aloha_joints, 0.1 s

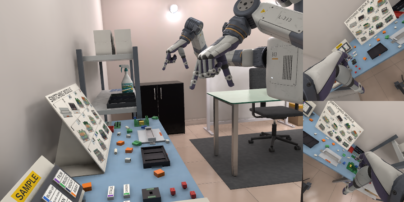R joints 90 57 -58 115 -107 98 -128, 521 -247 312, 0 0 -100, 100 0 0, 72, tips 15 -12 123, 16 105 124, 6 44 75, -10 40 67, -22 39 61. L joints 83 55 -56 119 67 -98 55, 519 228 273, 0 0 -100, -100 0 0, 72, tips 15 12 123, 16 -105 124, 6 -44 74, -10 -40 66, -22 -39 60. Torso joints 635. Base. Camera 766 862 351, -10 -98 -18, -99 12 -6
[1.447, 0.957, -0.978, 2.074, 1.172, -1.703, 0.962, 0.75, 0.015, 0.012, 0.123, 0.016, -0.105, 0.124, 0.006, -0.044, 0.074, -0.010, -0.040, 0.066, -0.022, -0.039, 0.060, 1.576, 0.987, -1.012, 2.006, -1.876, 1.712, -2.242, 0.75, 0.015, -0.012, 0.123, 0.016, 0.105, 0.124, 0.006, 0.044, 0.075, -0.010, 0.040, 0.067, -0.022, 0.039, 0.061, 0.635, 0.000, 0.000, 0.000]

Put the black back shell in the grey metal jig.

[1.443, 0.949, -0.984, 2.054, 1.165, -1.696, 0.952, 0.75, 0.015, 0.012, 0.123, 0.016, -0.106, 0.124, 0.006, -0.044, 0.074, -0.010, -0.040, 0.066, -0.021, -0.039, 0.060, 1.571, 0.978, -1.019, 1.987, -1.884, 1.705, -2.251, 0.75, 0.015, -0.012, 0.123, 0.016, 0.106, 0.124, 0.006, 0.044, 0.074, -0.010, 0.040, 0.066, -0.022, 0.039, 0.061, 0.635, 0.021, 0.000, 0.000]
